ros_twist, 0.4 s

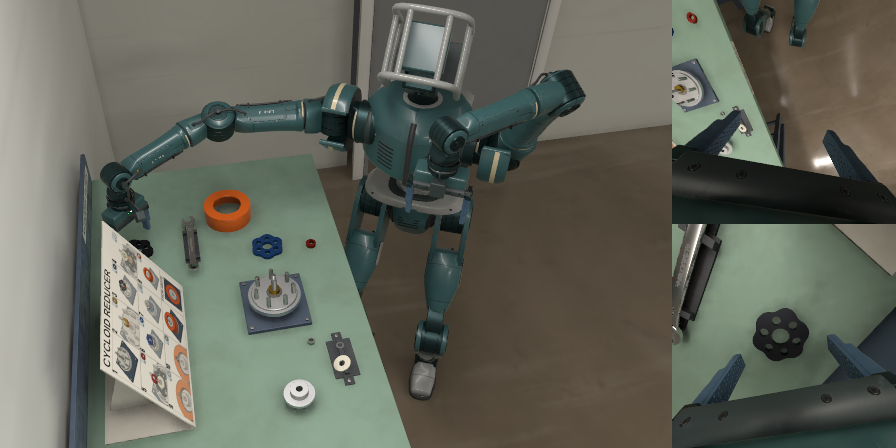R 439 -672 57, 0 0 -100, 97 -25 0, 110. L 401 113 346, 0 0 -100, 0 100 0, 110. Base. Camera 1600 222 1408, -70 -20 -68, -29 96 3

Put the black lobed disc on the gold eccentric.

right_twist: {linear: {x: 0.001, y: -0.013, z: -0.001}, angular: {x: 0.00, y: 0.00, z: 0.00}}
right_gripper: {position: 0.110}
left_twist: {linear: {x: 0.000, y: 0.000, z: 0.000}, angular: {x: 0.00, y: 0.00, z: 0.00}}
left_gripper: {position: 0.110}
cmd_vel: {linear: {x: 0.000, y: 0.000}, angular: {z: 0.000}}
